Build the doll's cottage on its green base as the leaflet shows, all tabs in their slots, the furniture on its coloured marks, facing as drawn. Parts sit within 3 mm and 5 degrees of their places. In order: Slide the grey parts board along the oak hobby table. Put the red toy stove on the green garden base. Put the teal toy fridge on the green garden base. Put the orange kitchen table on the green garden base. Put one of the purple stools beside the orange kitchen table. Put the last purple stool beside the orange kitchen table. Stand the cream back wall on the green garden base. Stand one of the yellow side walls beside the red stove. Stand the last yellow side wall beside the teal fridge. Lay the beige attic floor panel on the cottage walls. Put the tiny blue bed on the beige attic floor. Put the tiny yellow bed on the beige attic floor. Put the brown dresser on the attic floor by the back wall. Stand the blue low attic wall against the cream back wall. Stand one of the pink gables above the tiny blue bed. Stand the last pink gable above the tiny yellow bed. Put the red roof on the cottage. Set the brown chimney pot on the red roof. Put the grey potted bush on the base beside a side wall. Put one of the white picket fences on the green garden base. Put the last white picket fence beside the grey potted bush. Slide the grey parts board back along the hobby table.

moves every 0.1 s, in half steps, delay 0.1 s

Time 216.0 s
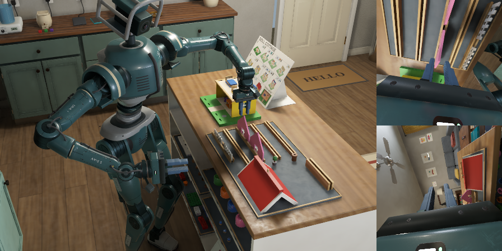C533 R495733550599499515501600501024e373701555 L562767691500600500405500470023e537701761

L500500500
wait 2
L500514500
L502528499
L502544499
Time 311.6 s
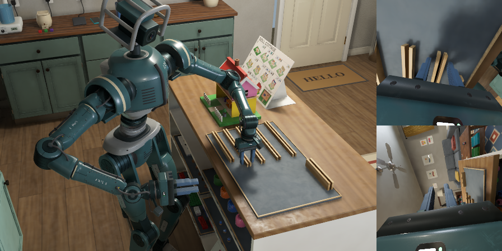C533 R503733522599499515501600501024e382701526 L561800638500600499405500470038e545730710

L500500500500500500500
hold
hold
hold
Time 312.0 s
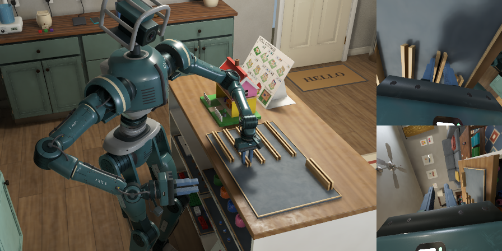C533 R503733522599499515501600501024e382701526 L561800638500600499405500470022e545730710

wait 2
L507500501
L517500503
L532500507
L543500513
L556500516
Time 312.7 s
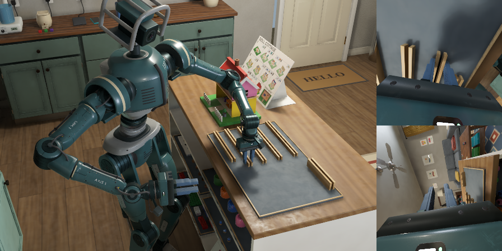C533 R503733522599499515501600501024e382701526 L565800638500600499404500470022e545730710

L566500520
L572500522
L572502522
L571502521
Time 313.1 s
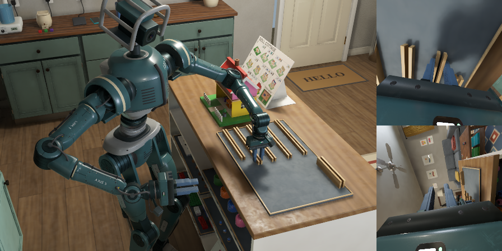C533 R503733522599499515501600501024e382701526 L578800642500600499404499471022e547728708

L571502521
L571502521
L569502521
L566502520
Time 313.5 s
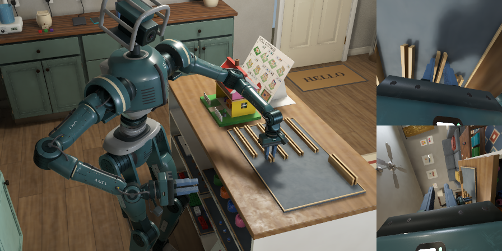C533 R503733522599499515501600501024e382701526 L594800647499600499404499471022e548726704

L561502518501498497500
L553502515
L543502511
L530502508
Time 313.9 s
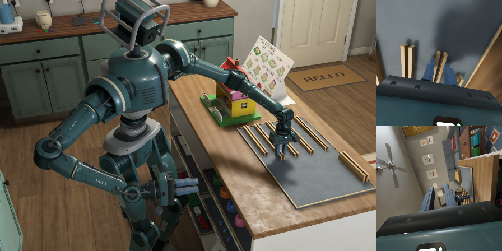C533 R503733522599499515501600501024e382701526 L604800650499600499405499470022e550725698

L520500506
hold
hold
hold
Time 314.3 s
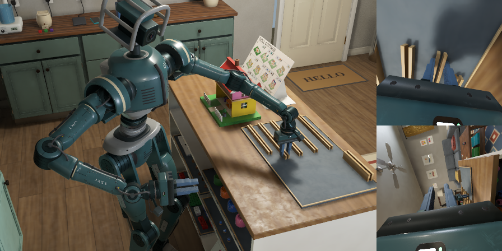C533 R503733522599499515501600501024e382701526 L607800651500600499405499470022e550725696

L503500501502500499514
hold
hold
hold
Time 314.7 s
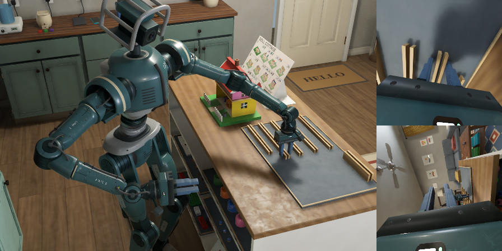C533 R504733523599499515501600501024e382701526 L607800651500600500405500470036e550725696

hold
hold
L499502498
hold
hold
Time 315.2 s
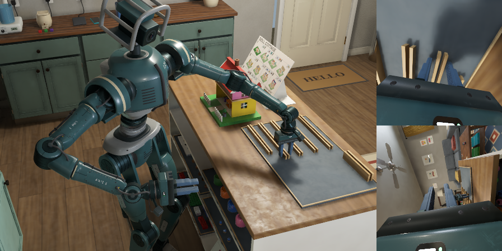C533 R503733522599499515501600501024e382701526 L607800651500600500405500470036e550725696

L500486500
L498468501
L497440499
L490420498
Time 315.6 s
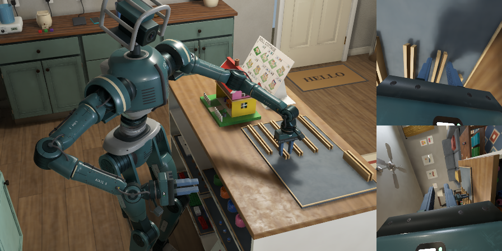C533 R503733522599499515501600501024e382701526 L607795651500600500405500470036e551722699

L474406492
L452408487
L431422479
L416440474
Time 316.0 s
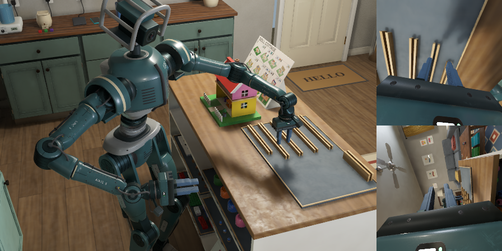C533 R503733522599499515501600501024e382701526 L600776649501600500405501470036e552716708

L415456477
L426468481
L447480485
L466488489
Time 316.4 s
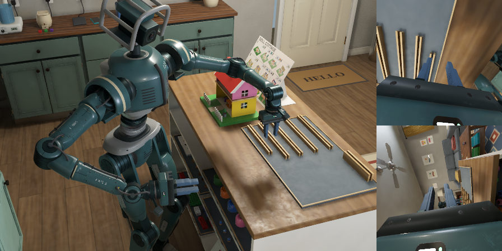C533 R503733523599499515501600501024e382701526 L584767644501600500405501470036e551715712

L484494494
hold
hold
hold
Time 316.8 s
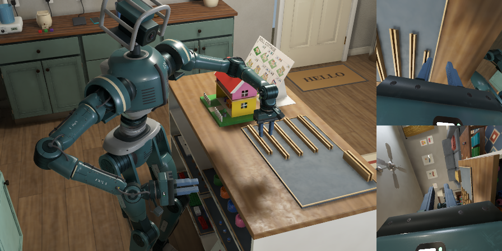C533 R503733523599499515501600501024e382701526 L581766643500600500405500470036e551715712

hold
hold
hold
hold
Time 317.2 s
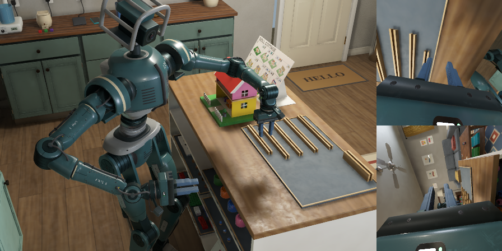C533 R503733522599499515501600501024e382701526 L581766643500600500405500470036e551715712

hold
hold
hold
hold
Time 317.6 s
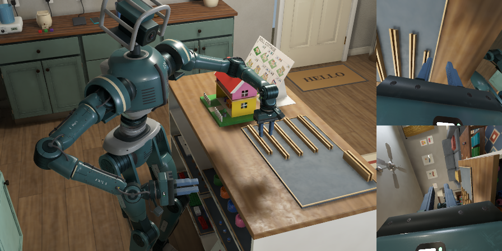C533 R503733522599499515501600501024e382701526 L581766643500600500405500470036e551715712

done
